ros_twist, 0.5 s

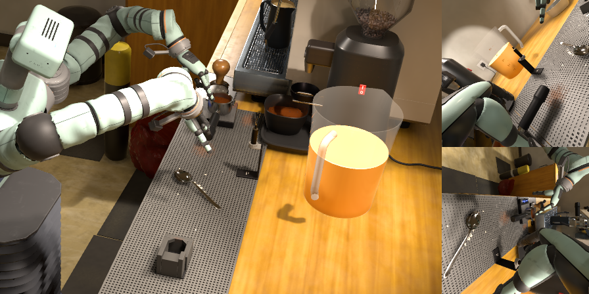R 633 -35 167, 55 0 -83, -22 96 -14, 61, tips 13 -11 103, 13 89 104, 5 36 62. L 547 249 117, 16 -6 -98, -92 34 -17, 60, tips 13 10 103, 13 -87 104, 5 -37 62. Camera 843 -1386 1050, -11 83 -55, 98 19 9

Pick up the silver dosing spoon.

right_twist: {linear: {x: -0.014, y: 0.005, z: -0.052}, angular: {x: 0.62, y: 0.89, z: -1.00}}
right_gripper: {position: 0.061}
right_thumb: {thumb_x: 0.000, thumb_y: 0.000, thumb_z: 0.000}
right_index: {index_x: 0.000, index_y: 0.000, index_z: 0.000}
right_middle: {middle_x: 0.000, middle_y: 0.000, middle_z: 0.000}
left_twist: {linear: {x: 0.000, y: 0.000, z: 0.000}, angular: {x: 0.00, y: 0.00, z: 0.00}}
left_gripper: {position: 0.060}
left_thumb: {thumb_x: 0.000, thumb_y: 0.000, thumb_z: 0.000}
left_index: {index_x: 0.000, index_y: 0.000, index_z: 0.000}
left_middle: {middle_x: 0.000, middle_y: 0.000, middle_z: 0.000}
